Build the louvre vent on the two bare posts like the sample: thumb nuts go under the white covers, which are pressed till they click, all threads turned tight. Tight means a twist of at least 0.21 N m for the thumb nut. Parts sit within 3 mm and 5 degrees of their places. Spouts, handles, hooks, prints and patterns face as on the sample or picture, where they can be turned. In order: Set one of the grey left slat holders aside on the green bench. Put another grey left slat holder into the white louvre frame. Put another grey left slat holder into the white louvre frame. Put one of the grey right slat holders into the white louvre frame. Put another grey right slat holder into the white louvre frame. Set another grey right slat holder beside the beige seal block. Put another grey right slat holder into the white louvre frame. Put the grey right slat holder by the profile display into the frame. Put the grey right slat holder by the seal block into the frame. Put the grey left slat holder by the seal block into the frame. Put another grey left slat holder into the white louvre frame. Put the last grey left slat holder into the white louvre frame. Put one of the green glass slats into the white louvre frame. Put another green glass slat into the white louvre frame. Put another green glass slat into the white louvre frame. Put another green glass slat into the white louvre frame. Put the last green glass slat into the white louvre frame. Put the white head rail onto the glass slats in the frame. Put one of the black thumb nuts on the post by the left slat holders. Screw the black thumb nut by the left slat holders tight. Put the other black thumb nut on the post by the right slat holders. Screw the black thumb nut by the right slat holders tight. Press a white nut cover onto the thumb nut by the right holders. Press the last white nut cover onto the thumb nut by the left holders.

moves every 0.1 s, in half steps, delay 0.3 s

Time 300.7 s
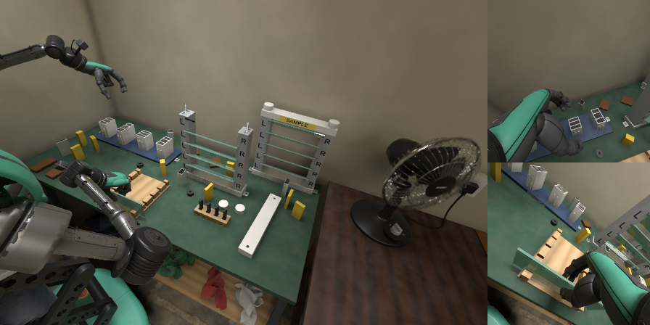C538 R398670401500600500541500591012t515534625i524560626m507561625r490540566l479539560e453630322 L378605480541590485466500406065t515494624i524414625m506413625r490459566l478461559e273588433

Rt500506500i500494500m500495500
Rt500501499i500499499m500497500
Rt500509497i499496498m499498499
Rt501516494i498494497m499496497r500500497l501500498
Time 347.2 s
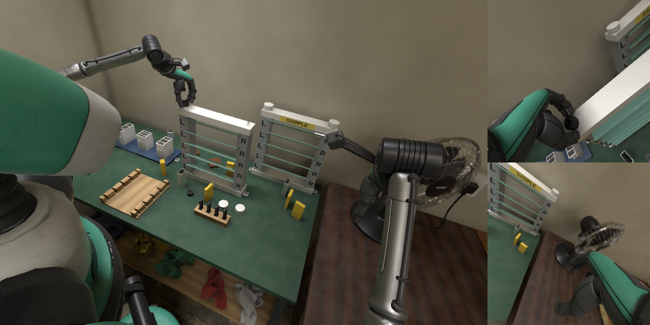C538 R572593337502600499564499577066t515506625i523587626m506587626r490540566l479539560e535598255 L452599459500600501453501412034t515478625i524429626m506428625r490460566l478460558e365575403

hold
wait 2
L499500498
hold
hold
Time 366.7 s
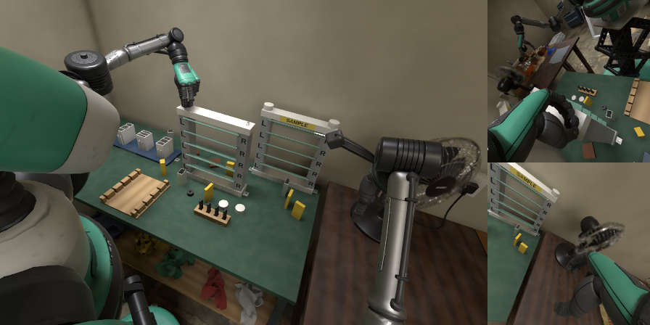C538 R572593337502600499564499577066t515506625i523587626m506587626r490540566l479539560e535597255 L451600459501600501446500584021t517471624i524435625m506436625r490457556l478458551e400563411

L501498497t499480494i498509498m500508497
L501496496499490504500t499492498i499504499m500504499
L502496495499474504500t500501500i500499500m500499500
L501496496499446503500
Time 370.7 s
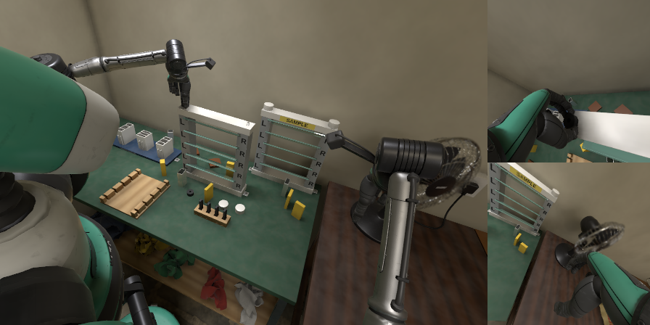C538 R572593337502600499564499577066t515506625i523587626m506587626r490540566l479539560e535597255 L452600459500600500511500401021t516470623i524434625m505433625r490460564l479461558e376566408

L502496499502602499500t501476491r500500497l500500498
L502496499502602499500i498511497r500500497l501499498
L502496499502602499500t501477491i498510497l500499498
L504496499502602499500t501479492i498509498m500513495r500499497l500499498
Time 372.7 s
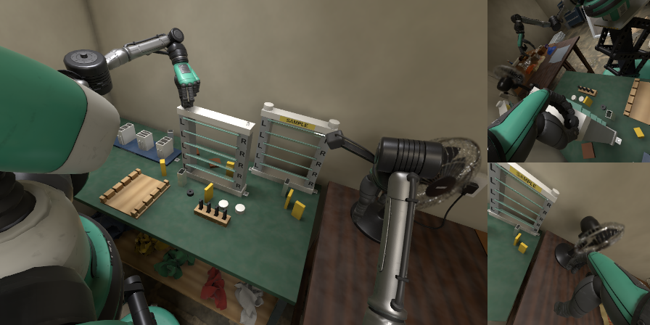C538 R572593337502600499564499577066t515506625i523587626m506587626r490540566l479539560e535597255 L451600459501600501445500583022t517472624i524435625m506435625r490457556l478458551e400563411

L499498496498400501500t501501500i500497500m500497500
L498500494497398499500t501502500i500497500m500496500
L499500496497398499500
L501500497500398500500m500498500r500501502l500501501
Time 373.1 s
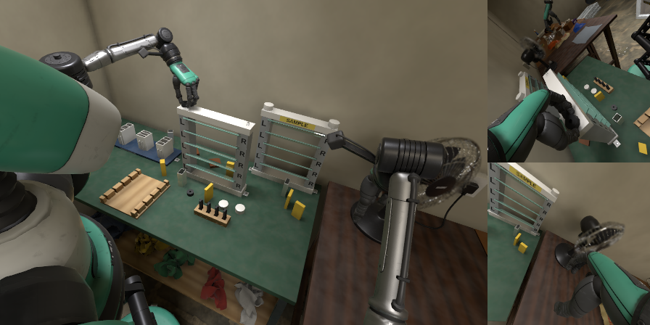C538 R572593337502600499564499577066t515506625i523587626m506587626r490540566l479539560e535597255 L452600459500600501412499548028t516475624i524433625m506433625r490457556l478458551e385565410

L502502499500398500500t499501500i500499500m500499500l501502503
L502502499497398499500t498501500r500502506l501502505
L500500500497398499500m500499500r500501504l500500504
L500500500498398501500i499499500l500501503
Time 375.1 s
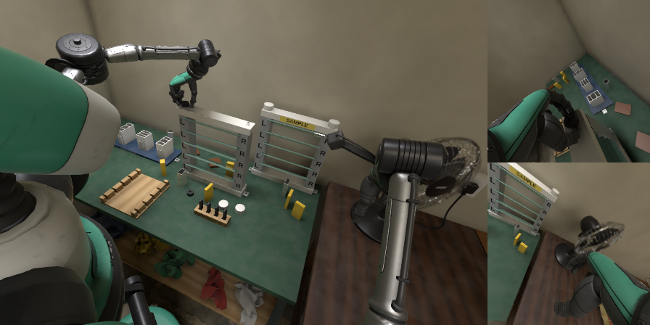C538 R572593337502600499564499577066t515506625i523587626m506587626r490540566l479539560e535598255 L452600459500600501593500463034t515477624i523429625m506428625r490459565l479461559e400553409

hold
L500498500
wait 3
L500500500501514502500t500496500i500504500m500504500
L500500500501532502500
L497500499500560500500t500496500m500504500e446506498
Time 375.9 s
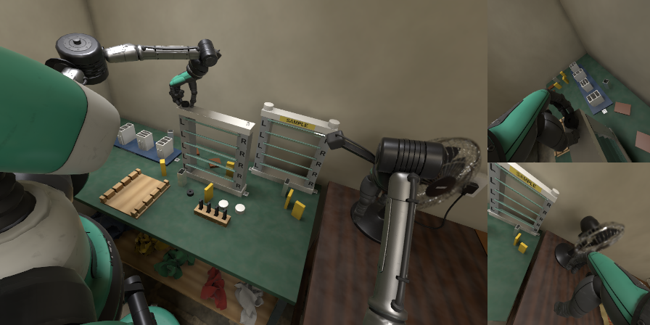C538 R572593337502600499564499577066t515506625i523587626m506587626r490540566l479539560e535597255 L452600459501600501593500463034t515477624i523429625m506428625r490459565l479461559e400553409

L497500499500586500500t500496500i500504500m500504500
L497500499500600500500m500499500e411550500
L500498500502602499500t500494498i500502499m500502499
L500500500502602499500t501481494i499509497m500509496r500500498l500500498e416578492
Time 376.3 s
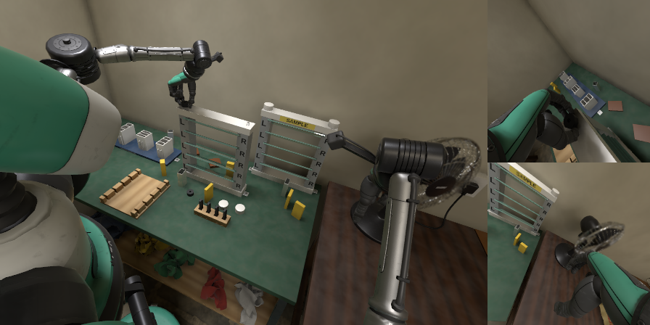C538 R572593337502600499564499577066t515506625i523587626m506587626r490540566l479539560e535598255 L452600459500600500576500435026t515473624i523432625m506432625r490459565l479461559e395554408

L499500498500602500500t503469487i498515495m500516493r500500497l501500497
L497498499500600500500t503467485i498515495m499518492
L498498501502600499500t502466485i498516495m499518493r500500497l501499497
L498498501502602499500t502467485r500500497
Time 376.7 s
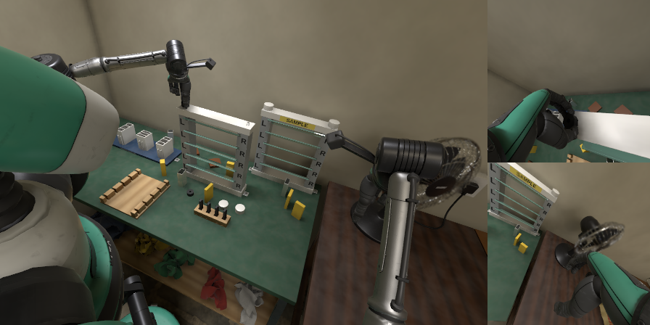C538 R572593337502600499564499577066t515506625i523587626m506587626r490540566l479539560e534597255 L452600459500600500511500401021t516470623i523435624m506433624r490459564l478461558e376566408

L498498501502602499500t501468486i498515495l500500498
L501498502499602498500t500472488i498513496m500515494r500500497l500500498
L501498502499602498500t499476491i499510497m500512495l500500498
L501496502500602500500t498479492i499508497m501510496r500499497l500499498
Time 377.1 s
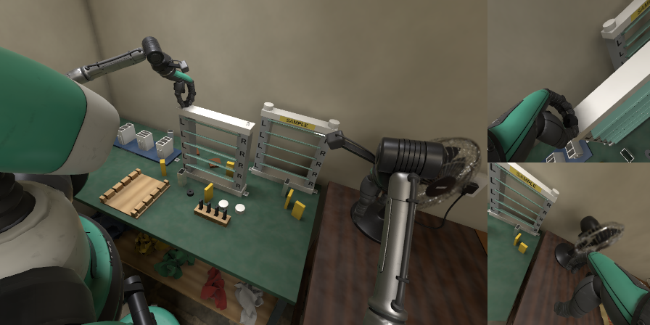C538 R572593337502600499564499577066t515506625i523587626m506587626r490540566l479539560e535597255 L451600459499600501441500420019t518469623i523436624m505434625r490459561l479460555e365578404

L501498502500602500500t497482494i499507498m501509497l500499498
L501498502500602500500t497484495i499506499e557452522
L501496502500602500500t497485495m500509497r499499499l500499499
L501496502500602500500e594444524
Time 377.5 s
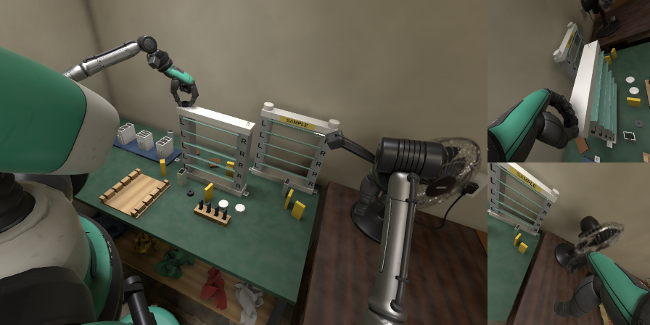C538 R572593337502600499564499577066t515506625i523587626m506587626r490540566l479539560e535597255 L451600459499600501402499482020t518470624i524435624m506434625r490459558l479459553e366577404

L502498499500600500500t496486495i499506498r500499499
L502496499500590500500t496486496i499505498m500508497r500499499
L502496499498574501500
L502496499498544501500t497484495i499506498m499510496
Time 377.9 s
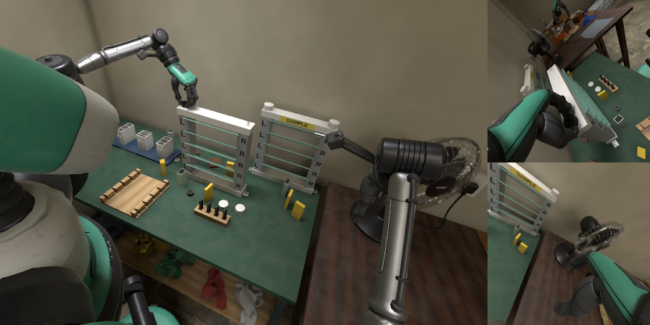C538 R572593337502600499564499577066t515506625i523587626m506587626r490540566l479539560e535597255 L451600459500600502415499553020t517470624i524435625m506434625r490458556l478458551e380567409

Lt498482494i499507498
L503496497501504502500t498480493i499509498m499513495
hold
hold
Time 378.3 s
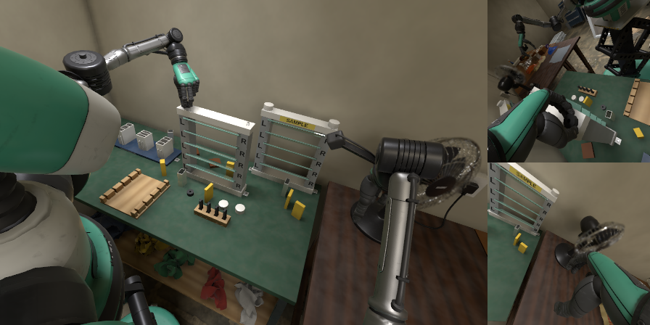C538 R572593337502600499564499577066t515506625i523587626m506587626r490540566l479539560e535598255 L451600459501600500446500584021t516470624i524435625m506434625r490457556l478458551e399563411

L504496499498486501500t498485496i499506499m500509497
L502496499498468501500t499495499i500502500m500503499
L502496499500438500500t500501500i500499500m500499500e421502494
L502498499498412501500i500498500m500499500
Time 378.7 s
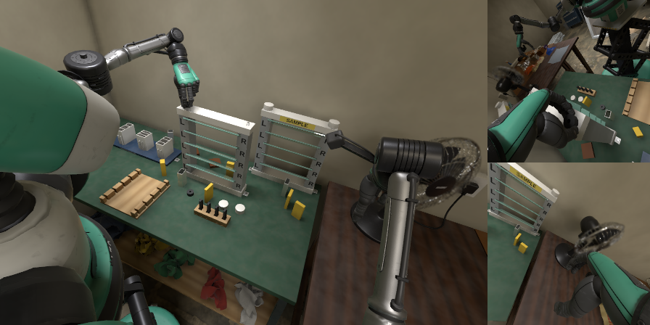C538 R572593337502600499564499577066t515506625i523587626m506587626r490540566l479539560e535598255 L451600459500600501446499584020t516470624i524436625m506434625r490457556l478458551e400563411

L502498499497400499500t500501500i499498500m500498500
L502500499497398499500t500501500i500498500m500498500
L501500497499398498500t501503499i500496499m500496499
L501498497499398498500t501503499m500498499
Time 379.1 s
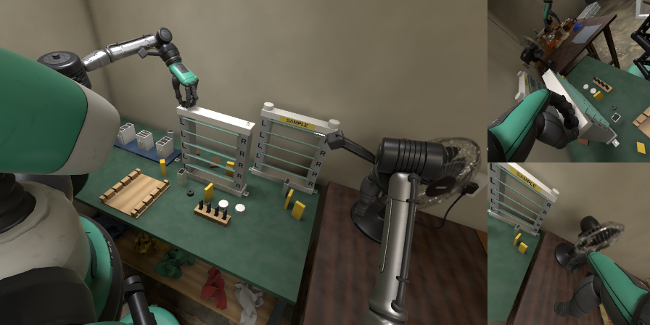C538 R572593337502600499564499577066t515506625i523587626m506587626r490540566l479539560e535598255 L451600459499600501412499548025t516473624i524434625m506432626r490457556l478458551e385565410

L501498497499398498500i500499500
L501500497497398499500t500502500i500500501r500501504l501502502
L501500497498398501500t499501501i500499501m500500501l501502503
L502500499498398501500t499501501r500503504l501502506
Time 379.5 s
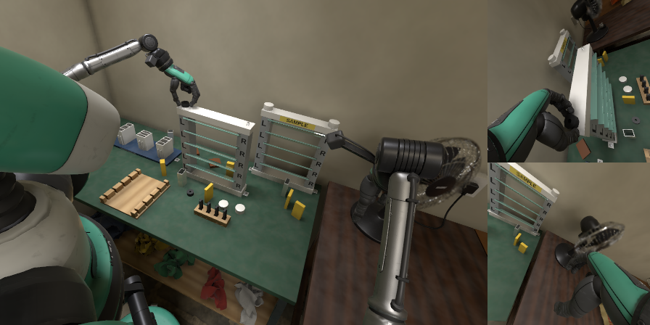C538 R572593337502600499564499577066t515506625i523587626m506587626r490540566l479539560e535598255 L451600459500600501403500475031t516476624i524430625m506429625r490457556l478458551e367576405

L503502501500398500500r500501505
L501502502498398501500r500501505l500501503
Re500500500 L500502500498398501500r500500504l500500502e551450522
L500502500499396503500l500500502
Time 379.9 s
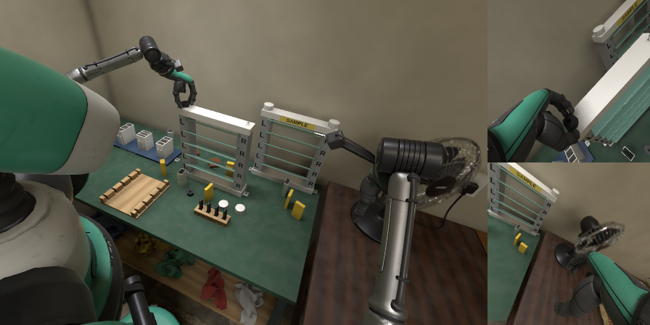C538 R572593337502600499564499577066t515506625i523587626m506587626r490540566l479539560e535598255 L451600459500600500447501415033t516477624i524429626m506429626r490460560l479461556e364579403

L498500501499396503500
L500502500497398503500r500500501
L500502500496398501500e590448512
L500500500498398501500
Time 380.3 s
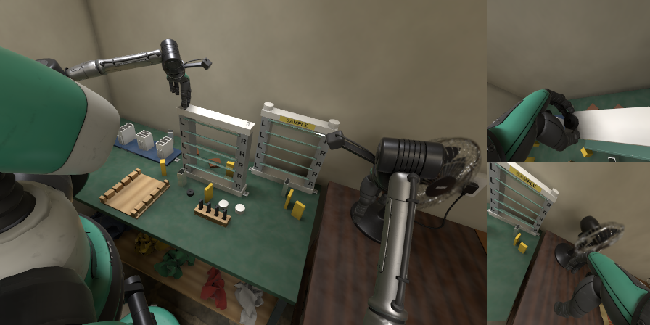C538 R572593337502600499564499577066t515506625i523587626m506587626r490540566l479539560e535597255 L452600459501600501519501402033t516477624i524429626m506429626r490460565l479461559e373570407

L500502500499410503500m500499500e583460500
L502502499498426501500e571454491
L500500500498456501500i499499500
L498500501
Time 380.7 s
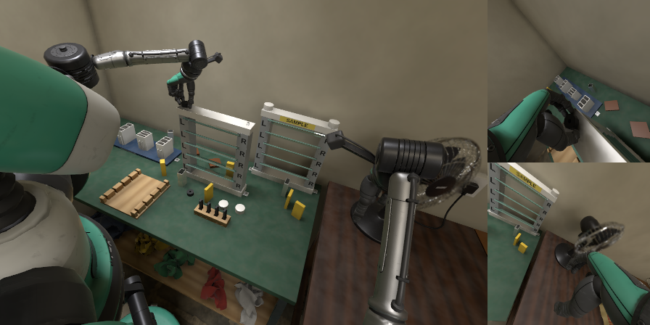C538 R572593337502600499564499577066t515506625i523587626m506587626r490540566l479539560e535597255 L452600459501600501580500440033t516477624i524429626m506429625r490460566l478461559e391559410

hold
hold
hold
L500500500500514500500t500497500i500503500m500502500
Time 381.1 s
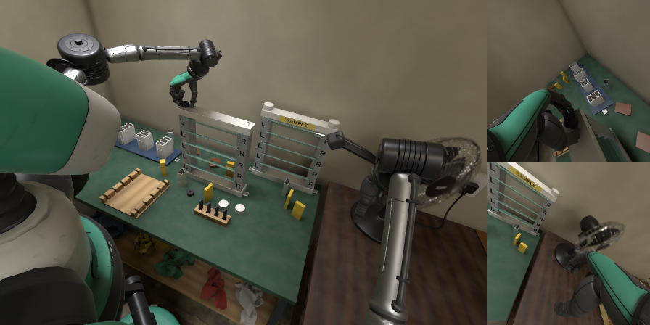C538 R572593337502600499564499577066t515506625i523587626m506587626r490540566l479539560e535598255 L452600459500600501593501463034t515477624i523428626m506429625r490460566l479461559e401553409

L500500500500532500500t500495500i500506500m500505500
L497500499502560499500t499495500e444504497
L497502499502586499500t499495500i500500499m500505500
L499502498500600500500t500494499i500505499m500502499e411552500
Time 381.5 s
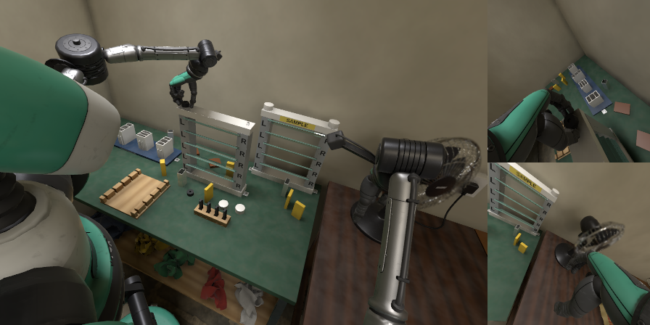C538 R572593337502600499564499577066t515506625i523587626m506587626r490540566l479539560e535597255 L452600459500600500590500456031t516476624i523430626m506430625r490460566l479461559e400554409

L500502500500602500500t500493498m500502499r500500499l500500499
L498502501500602500500t499492498i500506499m500505498r500500497l500500498
L500500500502602499500t499491497i500506499m500506498l501500497
L500500500502602499500t499490497r500500497l501499498
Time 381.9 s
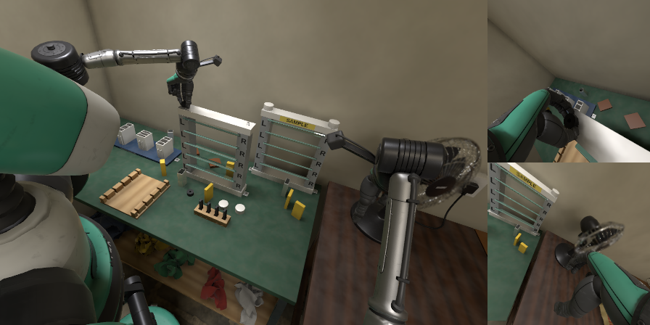C538 R572593337502600499564499577066t515506625i523587626m506587626r490540566l479539560e535598255 L452600459500600500547500412023t517471625i523433625m506433625r490460566l478461559e385559408

L498500501502602499500t499489497i499506499m500506498r500499498l501499498
L498500501502602499500t500487497m500507498r500499498l500499498
L498500501502602499500t500486496i499506498r500499497l500500498
L498500501502602499500t500484496i499507498m500508497l500500498
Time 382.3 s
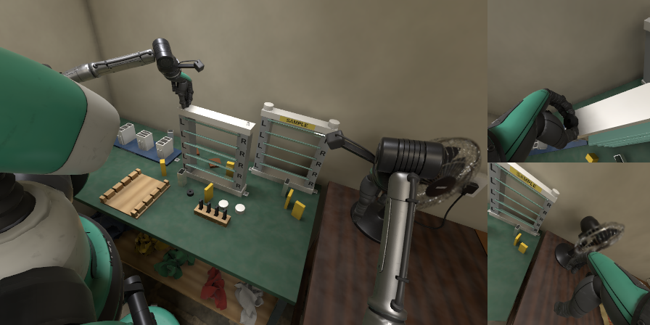C538 R572593337502600499564499577066t515506625i523587626m506587626r490540566l479539560e535598255 L451600459500600500475500403022t516471624i524435625m506434625r490460562l479460556e369573406

L500498500502602499500r500500497l500499498
L500498500502602499500t500482495i499508498m500509497r500499497l500499498
L500498500502602499500l500499498
L500498500502602499500t499484495m500508497
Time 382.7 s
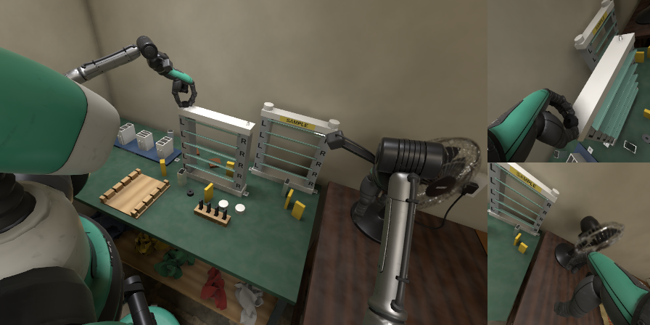C538 R572593337502600499564499577066t515506625i523587626m506587626r490540566l479539560e535598255 L451600459500600500415500447021t516471624i524435625m506434625r490459559l479460554e364580403

L500498500502602499500t499486496i499507498r499499499l500499499
L500498500502604499500t499488496i499506498m500507497e595446527
L500498500503602501500t499489497m500506498
L500498500503590501500i499505499r500499499
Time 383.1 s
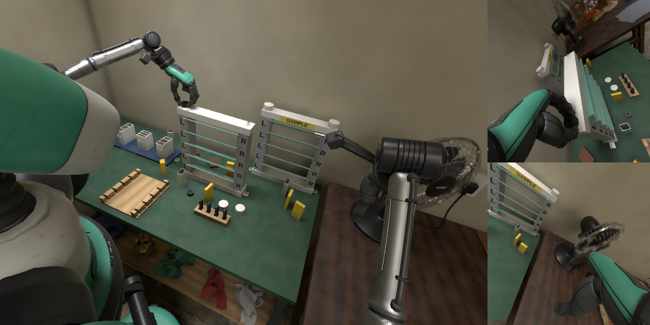C538 R572593337502600499564499577066t515506625i523587626m506587626r490540566l479539560e535598255 L451600459500600500402500518021t516471624i524435625m506434625r490458557l478459552e371572406

L501498497500574500500
L501498497500544500500t499487496i499506498m499507497
Lt499488497i499506498
L499498498501504502500t498489497
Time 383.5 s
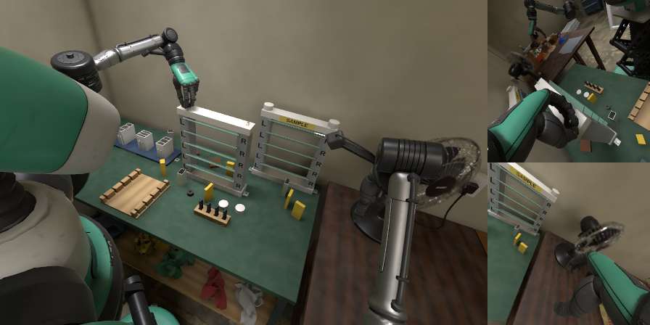C538 R572593337502600499564499577066t515506625i523587626m506587626r490540566l479539560e535597255 L451600459501600501436500577022t516471624i524435625m507434625r490457556l478458551e392564411

Lt498487497
Lt499486496i499507498
L499498498501498502500t499489497i499505499m500505498
L499498498500486500500t500496499i500502499m500502499
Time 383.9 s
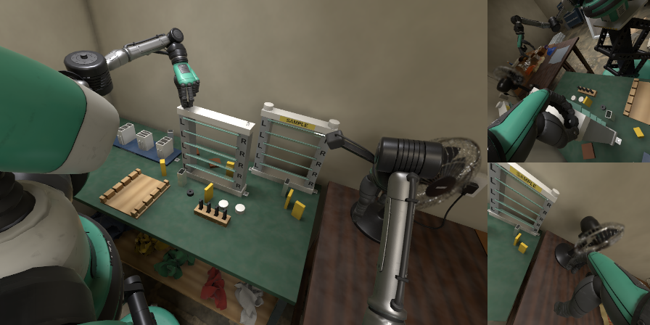C538 R572593337502600499564499577066t515506625i523587626m506587626r490540566l479539560e535597255 L451600459501600501447500585021t517471624i524435625m506435625r490457556l478458551e400563411

L500498500500470500500t500501500i500499500m500499500e457496494
L500498500500440500500t501501500i500498500m500499500
L499498498498414501500t501502500i500498500m500498500
L499500498497400499500t501502500i500497500m500498500
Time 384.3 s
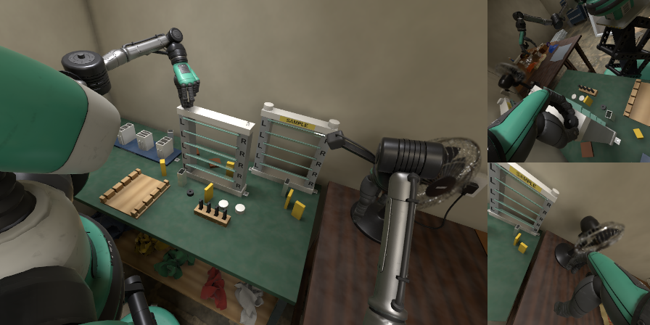C538 R572593337502600499564499577066t515506625i523587626m506587626r490540566l479539560e535597255 L451600459500600501441499581022t516472624i524435625m506434625r490457556l478458551e398563411

L500500500499398498500t500505500i500495500m500496500r500501501l500501501
L500500500499398498500t499504500i500496500r500500503l500500503
L501500497499398498500r500501504l500501504
L501500497499398498500t499501500m501499500r500503505l501502506
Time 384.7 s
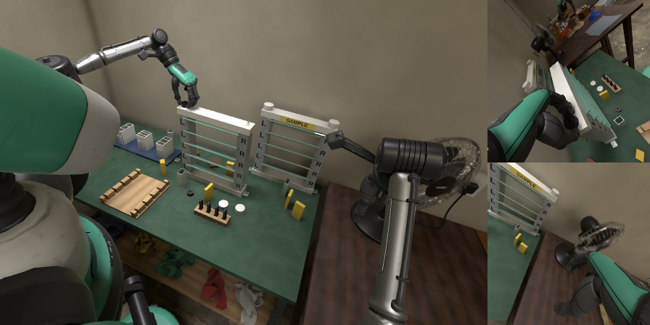C538 R572593337502600499564499577066t515506625i523587626m506587626r490540566l479539560e535597255 L451600459499600500405499531028t517475625i524432625m506432625r490457556l478458551e379567409

L500500500499398498500t499500500r500502506l501502504
L502500499497398499500r500500503
L504500499498398501500t503497500r500500503l500500502
L505500496498398501500t507496500r500500502
